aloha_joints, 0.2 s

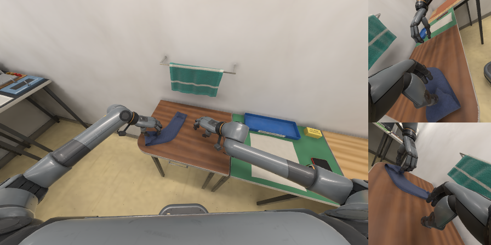R joints 13 61 -49 125 18 -31 34, 500 -102 893, 24 19 -95, 72 62 31, 39, tips 17 19 124, 26 75 125, 6 75 125, -15 75 121. L joints 20 52 -31 109 80 -62 -42, 513 162 864, 2 -5 -100, -24 97 -5, 40, tips 17 -19 123, 26 -75 124, 6 -75 124, -15 -75 121. Torso joints 694. Base. Head -2 52. Camera 126 -3 1443, 62 -2 -78, -3 -100 0
[0.350, 0.912, -0.549, 1.894, 1.402, -1.087, -0.731, 0.42, 0.017, -0.019, 0.123, 0.026, -0.075, 0.124, 0.006, -0.075, 0.124, -0.015, -0.075, 0.121, 0.224, 1.061, -0.853, 2.177, 0.322, -0.539, 0.598, 0.41, 0.017, 0.019, 0.124, 0.026, 0.075, 0.125, 0.006, 0.075, 0.125, -0.015, 0.075, 0.121, 0.694, 0.000, 0.000, 0.000, -0.028, 0.899]

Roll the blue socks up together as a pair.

[0.254, 0.981, -0.429, 1.903, 1.555, -1.080, -0.865, 0.42, 0.017, -0.018, 0.123, 0.026, -0.075, 0.124, 0.006, -0.075, 0.124, -0.015, -0.075, 0.121, 0.224, 1.061, -0.853, 2.177, 0.322, -0.538, 0.598, 0.41, 0.017, 0.019, 0.124, 0.026, 0.074, 0.125, 0.006, 0.075, 0.125, -0.015, 0.075, 0.121, 0.694, 0.000, 0.000, 0.000, -0.028, 0.899]
